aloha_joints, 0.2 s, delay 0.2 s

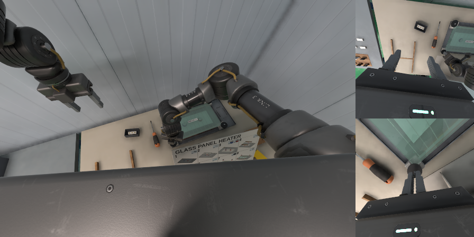R joints 75 -6 -117 99 -67 -18 28, 348 8 922, 0 0 -100, -22 -97 0, 7. L joints 132 47 -119 136 -72 22 4, 389 303 1248, 0 0 -100, 16 -99 0, 70. Torso joints 923. Base. Camera 116 -4 1601, 49 -3 -87, -6 -100 0
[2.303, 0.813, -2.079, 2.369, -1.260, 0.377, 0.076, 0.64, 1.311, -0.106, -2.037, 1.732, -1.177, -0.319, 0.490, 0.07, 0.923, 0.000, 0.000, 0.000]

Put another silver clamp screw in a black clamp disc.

[2.303, 0.812, -2.079, 2.369, -1.260, 0.377, 0.076, 0.64, 1.305, -0.107, -2.041, 1.723, -1.172, -0.323, 0.482, 0.00, 0.923, 0.000, 0.000, 0.000]
